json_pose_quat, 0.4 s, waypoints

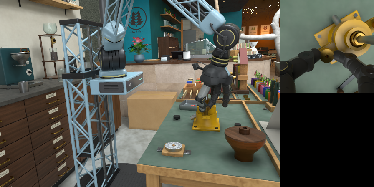R 567 -260 107, -23 21 -95, 57 82 4, 21, tips 0 -24 175, 30 97 175, 0 21 177, -30 95 176. Camera 544 -1109 349, -28 94 -21, 96 27 -6
{"arm": {"position": [0.567, -0.260, 0.107], "rotation": [0.142, -0.293, -0.943, -0.066], "gripper": 0.021, "thumb": [0.000, -0.024, 0.175], "index": [0.030, 0.097, 0.175], "middle": [0.000, 0.021, 0.177], "ring": [-0.030, 0.095, 0.176]}}

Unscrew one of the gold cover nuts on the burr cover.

{"arm": {"position": [0.568, -0.260, 0.106], "rotation": [0.138, -0.338, -0.928, -0.072], "gripper": 0.023, "thumb": [0.000, -0.025, 0.175], "index": [0.030, 0.099, 0.174], "middle": [0.000, 0.022, 0.177], "ring": [-0.030, 0.096, 0.176]}}
